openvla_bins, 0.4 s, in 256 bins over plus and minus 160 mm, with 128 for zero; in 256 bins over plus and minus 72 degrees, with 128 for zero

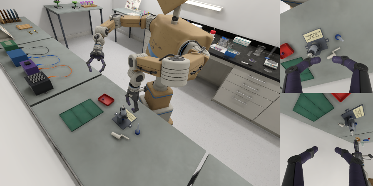R -290 -150 898, 0 96 -29, 99 3 10, 46, tips 0 -32 146, 0 31 146. L -53 88 809, -15 74 65, 50 62 -60, 27, tips 0 22 130, 0 -21 130. Base. Camera 808, 9 -73 -68

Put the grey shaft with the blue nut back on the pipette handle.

129 128 127 128 128 128 93 128 128 128 128 128 128 159 169 123 126 111 119 53 128 128 128 128 128 128 128 128 128
